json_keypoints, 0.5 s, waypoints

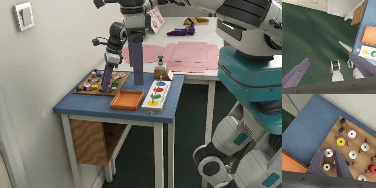R 593 -248 31, 33 0 -95, 8 -100 3, 34. L 481 166 258, 0 0 -100, 0 -100 0, 128. Base. Camera 544 917 561, -9 -89 -45, -99 12 -4
{"right": {"points": [553.6, -247.4, 144.3, 590.7, -220.7, 30.1, 594.8, -274.5, 31.6]}, "left": {"points": [480.7, 165.8, 377.7, 480.7, 91.8, 257.7, 480.6, 239.8, 257.7]}, "base": [0.0, 0.0, 0.000]}

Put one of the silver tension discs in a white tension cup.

{"right": {"points": [555.5, -247.6, 139.7, 593.4, -226.4, 26.0, 596.4, -267.3, 26.7]}}
